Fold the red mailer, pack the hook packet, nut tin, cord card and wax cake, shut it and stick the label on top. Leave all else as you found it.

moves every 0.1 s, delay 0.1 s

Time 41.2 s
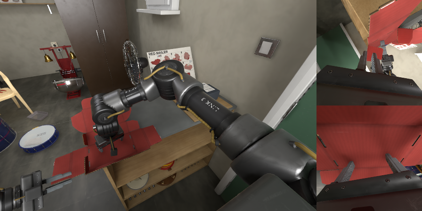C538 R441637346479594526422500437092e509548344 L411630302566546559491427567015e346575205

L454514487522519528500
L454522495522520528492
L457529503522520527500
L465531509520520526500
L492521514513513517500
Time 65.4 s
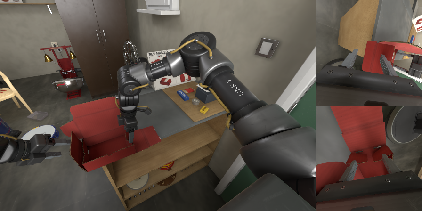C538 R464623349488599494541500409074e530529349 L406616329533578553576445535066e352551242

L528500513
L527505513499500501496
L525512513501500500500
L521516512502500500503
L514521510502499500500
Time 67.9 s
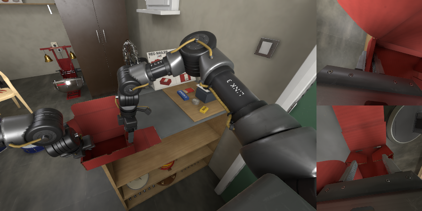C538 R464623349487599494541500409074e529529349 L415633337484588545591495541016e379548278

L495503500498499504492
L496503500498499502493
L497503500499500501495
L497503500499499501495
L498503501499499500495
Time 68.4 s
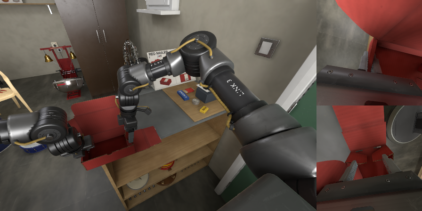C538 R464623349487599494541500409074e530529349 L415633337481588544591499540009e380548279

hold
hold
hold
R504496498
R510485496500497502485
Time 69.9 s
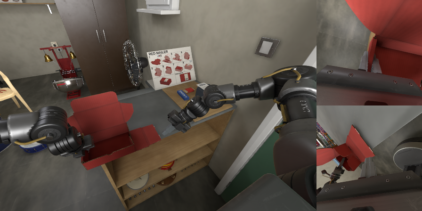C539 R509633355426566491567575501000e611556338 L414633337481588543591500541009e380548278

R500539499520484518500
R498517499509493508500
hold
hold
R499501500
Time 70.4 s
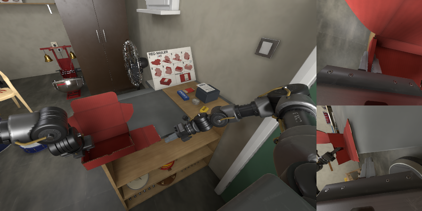C539 R509642355417555491552582524000e612564337 L415634337481588543591499541009e380548278

hold
hold
R499501501
hold
hold
R499500500
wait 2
R483500495
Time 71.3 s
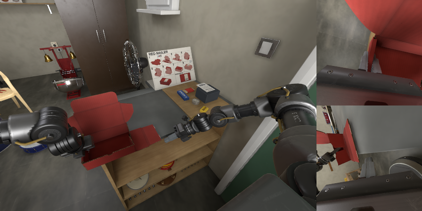C539 R509643355417555491552582523000e611565337 L415634337481588543591500541009e380548278

R469498491500501500500
R470488491
R483475495501500499510
R488465498502500497500e499477503
R485462500503500495530
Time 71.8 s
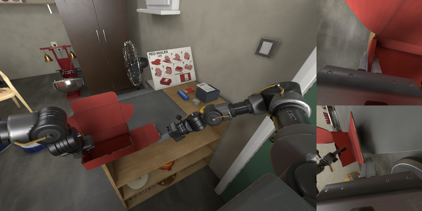C539 R499635352418557492554581524001e607562341 L415633337481588544591499541009e380548278

R478463502504500492500
R471465503504500489534
R465470504506500487500
R462477504507500485523
R463483505508500483500
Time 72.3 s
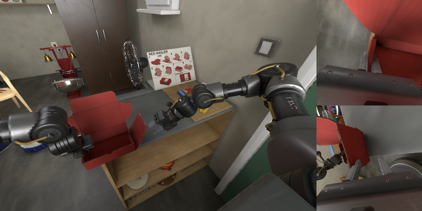C539 R487620353428569496565570529056e597550346 L414633337480588543591500542009e380548279

R465488505508500482500e432459515
R466492504508502487500e437466509
R466495503507503492500e447480506
R467501501505503497500e459493504
R468506499504502500496e465502504
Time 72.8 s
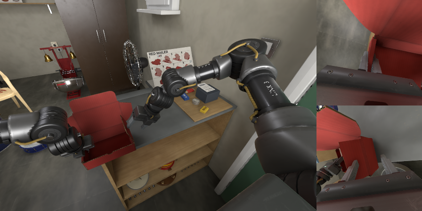C539 R469615355444583508579550535066e565534353 L414634337481588543591499542009e380548278

R471512498503502502500e469507503
R475515498
R483521500502502501510
R490524502503502501503
R496525505505502499500
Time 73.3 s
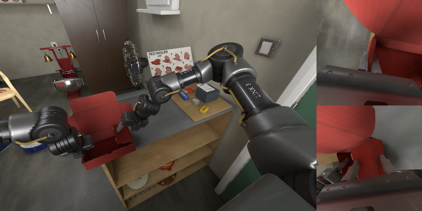C539 R458623354443581513579550535065e554539355 L414633337480588543591500542009e381548279

R498522506507502496490
R499520506508502492500
R498520506510502489490
R500518507510502487487
R500516507511502486484
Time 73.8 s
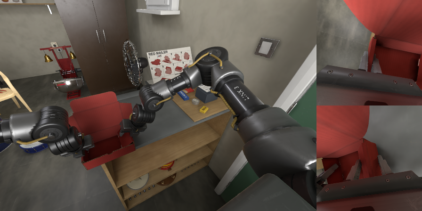C538 R459631357453585525585536538044e545541354 L414633337479588542590501543009e381548279

R502512507511501485500
R501508505510500484490e453488485
R503505505509500485476
R502502504507500488500
R500501503504500493500
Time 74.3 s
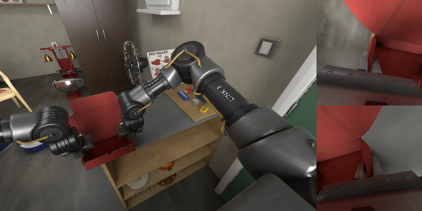C538 R461635359477588541591504541013e522535348 L414633337479588542590501543009e381548279

R499501502501501498493 L502503501
R500500503500501502494
R501500502499500504495
R501499502499500503495
R501499502499501502495
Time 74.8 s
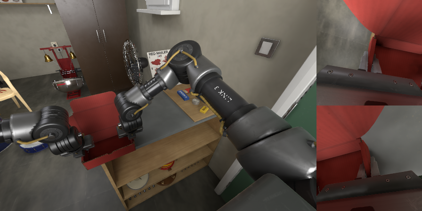C539 R462635359478588542591503541009e522535347 L414633337479588543591501543009e381548279

R501499502500501500500
R501498503501501498500
R501498503501501498500
hold
hold
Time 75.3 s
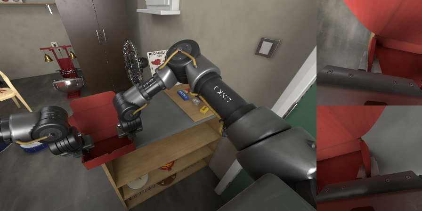C539 R462634360480588543591500542009e521534347 L414633337480588543591500542009e381548279

R501500502500501500500
B507500498
R501500502 B520500494
B534500493
B546500495
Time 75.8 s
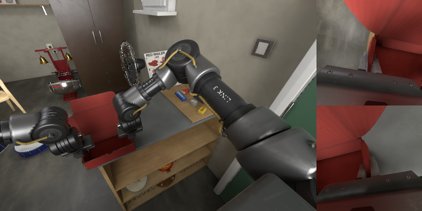C538 R462634360480588543591500542009e520535347 L414633338480588543591500542009e381548278

B556501493
B560501491
B562501488
B559501486
B554501486
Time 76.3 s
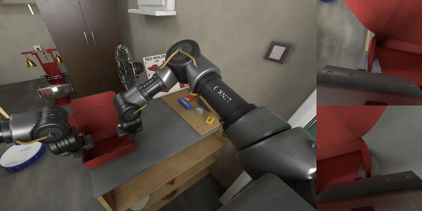C538 R462634360480588542591500542009e521535347 L414633337480588543591500542009e381548279

B543501488
B532501490
B518501494
hold
hold
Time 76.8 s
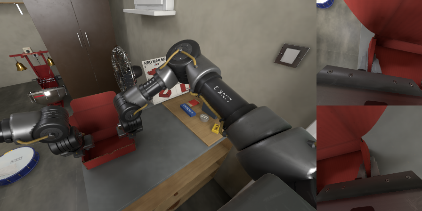C539 R462635359480588542591500542009e521534346 L415633337479588543591501542009e382547278

hold
hold
hold
R498502501503498501509 L499502502502498501509 B500500500
R497503502505497502500 L499503503505497502500
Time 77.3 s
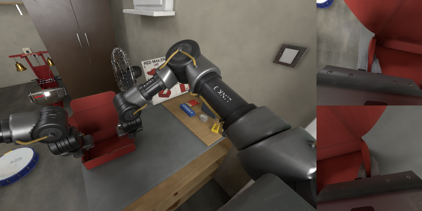C539 R462635360480588543590500543009e521535347 L414633337479588543590500543009e381548279

R497502502507497504500 L499503503507498503500
R498503501508498504500 L499503502507499503500
R499505499505499503509 L500505501
R499509499 L500508500502500501500
R499512499503500502500 L500511500
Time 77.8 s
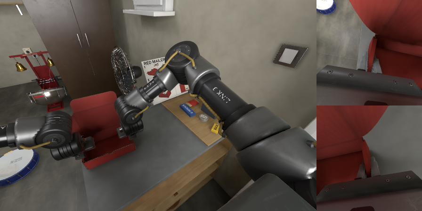C538 R461635360476585547589500545010e520536347 L414634338475583549589500545010e382549280

R499513499 L500512500
R499514499 L500512500502500501509
R499515499 L500513501
R499516499 L500513501
R499516500e497517502 L500513501
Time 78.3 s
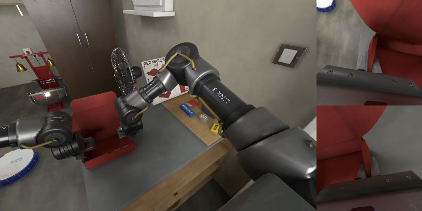C538 R461636361477585547590500545010e520537348 L414635338476584548589500545010e381550281

R499516500e497517502
R499515500505499502509e496515501
hold
hold
L499512502
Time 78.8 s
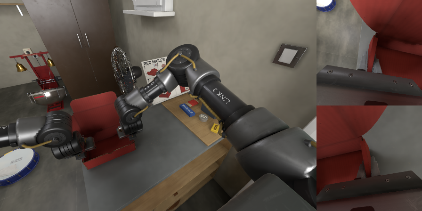C538 R461636360477586546589500545010e521538349 L414635338476585547589500545010e381550281

hold
hold
hold
hold
hold
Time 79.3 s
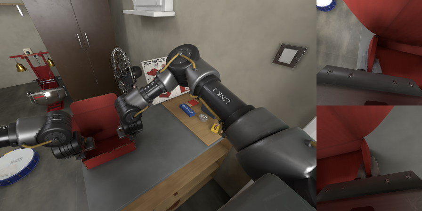C538 R461636360477586545589500545010e521538349 L414635338476585547589500545010e381550281

hold
hold
hold
hold
hold
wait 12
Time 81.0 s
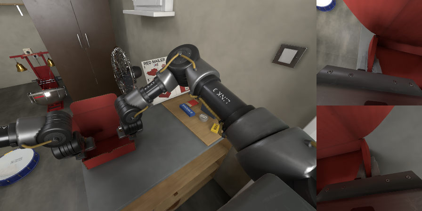C538 R461636360477586546589500545010e521538349 L414635338476585547589500545010e381550281

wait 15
L499511503
R498511502 L499508503
R498507502 L499504503
R498504502 L499501503
R498502502 L499500503
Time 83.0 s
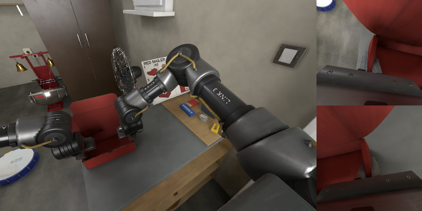C538 R461635360477586546589500545010e521537348 L414635338476585547589500545010e382550281

L499500503
hold
hold
hold
R498503502502499502522 L499501502501500500522
R498500501 L499499502500500500500
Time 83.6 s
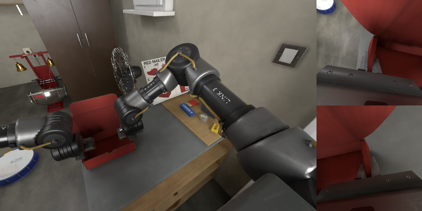C538 R461635360476584548589500545010e520537348 L414634338475583550589500545010e382549280

R499494499499500500500 L500492500497500498500e502484500
R501488497496500498500 L501486497495500497500e503474499
R502488497 L502487496496500498500e503477499
L502495497498500499500e502491500
R501500499500500500500
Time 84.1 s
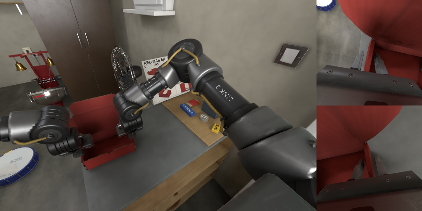C539 R462631359477586545589500545032e522534347 L414630337477586546589500545032e383542279

hold
hold
hold
hold
R501500499 L500500498
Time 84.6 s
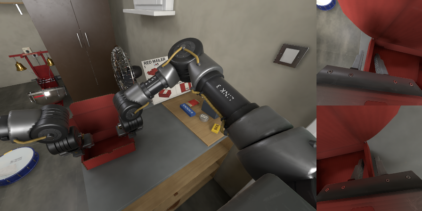C539 R462631359477586545589500545032e522533347 L415630337477586545589500545032e383542279

hold
hold
hold
R500487500 L500489500
R501471500 L500477500
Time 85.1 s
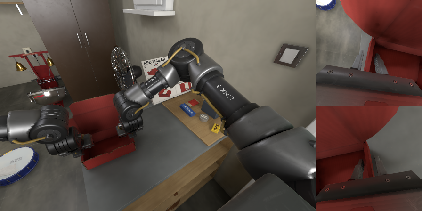C539 R462631358477587545589500545032e523532347 L415630336477586545589500545032e383541279

R504450501 L500469500e502472495
R511442502 L501470499e505468495
R531453509 L500471499e505469494
R552474516 L500471499498502501500
R566490521499500499500e571492509 L498472499492514504500
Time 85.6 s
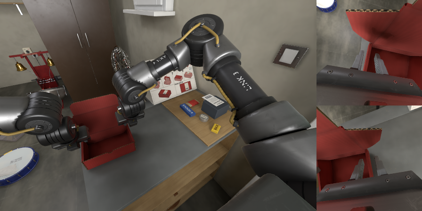C538 R470609361477586545589500545032e539517347 L414615336478586545590500545032e385527277

R569496523498500499506e575498506 L498473498485527507500
R567500526498500499500e575504502 L495474495481535508500
R564502530498501499514 L493473493481538508500
R560506536497501498500 L492474493482539506500
R558510542497500498508 L491474495483540504500
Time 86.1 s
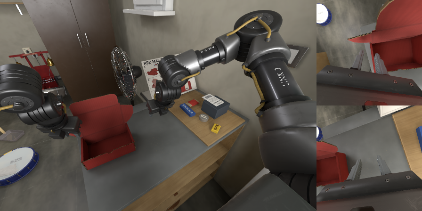C539 R499607372478588543589500545046e568518347 L413603334485593533599516501032e383518271

R556513545497500498500 L488476498484541503500
R555513545498500499508e550533493 L486478503485541501500
R555511544498501499500e542530492 L486481508486541500500
R557512544498501499500 L486484514487540498500
R556511545498500498500 L487490519490535497500
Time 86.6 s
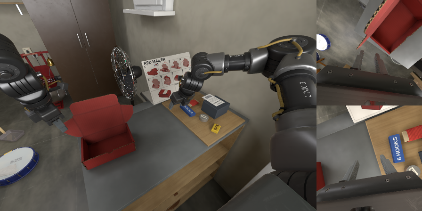C539 R530613395481590538590500544062e598534343 L406591335498599511570509430032e389510271

R553511542e517518495 L488494521492528497500
R534507528499500499500e509514498 L492497515496517499500
R514503511
R501498501 L499499500500502500500
hold
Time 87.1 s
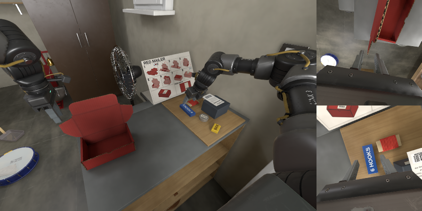C539 R547617408482592535589501545062e602538341 L402588341503600501544500410032e398510276

hold
L500501500
hold
hold
R499500500
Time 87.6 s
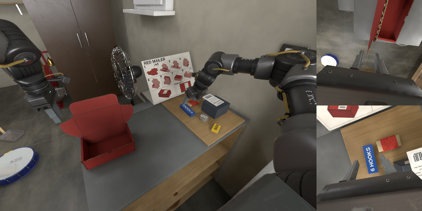C539 R547617408482592536590500545062e602538341 L402588341503600501543500410032e399510277

hold
hold
hold
hold
hold
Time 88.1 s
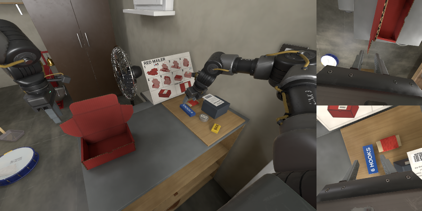C539 R547617409482592536590500545062e602538342 L402588341503600501543500410032e399510277

R499510501
R498521503500499500500
R499530503
R500531502
R500527500
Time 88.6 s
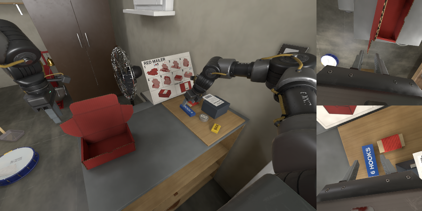C539 R547623410482592536589500545062e601542343 L402588341503600501543500410032e399510277

R500520499
R500513499
R500509499
R500505500
R500502500
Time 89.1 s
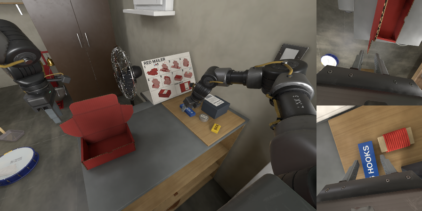C539 R547633410482592536589500545062e600547344 L402588341503600501543500410032e399510277

hold
R500499500500500500460
R500500500500500500460
R500500500500500500460
R500500499500500500460
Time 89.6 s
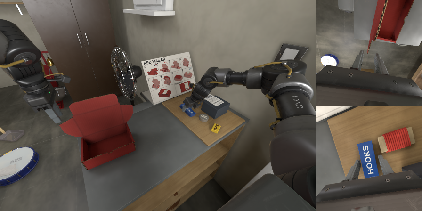C539 R547634410482592536589500545040e600547344 L402588341503600501543500410032e399510277

R500500499500500500490
R500500499500500500490
R500500500500500500490
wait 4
R500490500
R500478500
R499455500
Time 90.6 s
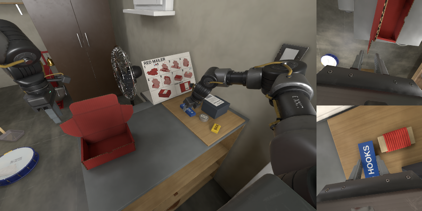C539 R547633409482592536589500545039e600547344 L402588341503600501543500410032e399510277

R497440497e502470494
R484442486e498469495
R468457473e491474499
R454478461e485483504
R447493456e476487509
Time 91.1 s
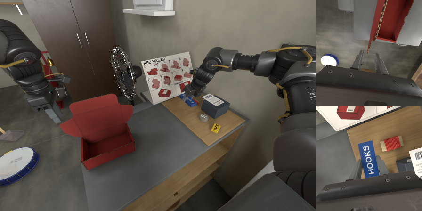C539 R541610405481591536589500545039e600535342 L402588341503600501543500410032e399510277

R444501452500501500500e468489512
R444502452e461489513
R444502452e454489513
R444502453e448488512
R442502455e441489511
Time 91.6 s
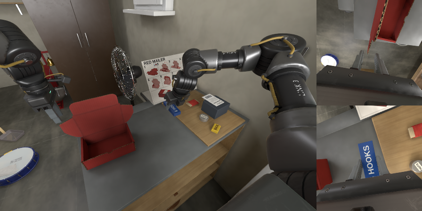C539 R512609380482591537590500544039e579528348 L402588341503600501543500410032e399510277

R440502458e433487507
R438501463
R436501466499501500500
R435500469
R434500470
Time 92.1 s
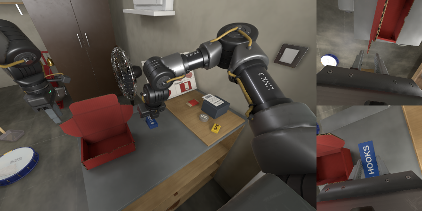C539 R485610363483591536590500544039e551524350 L402588341503600501543500410032e399510277

R434500469e426490478
R434501469e429488472
R434500469e433494469
R434501469e437503468
R438508471
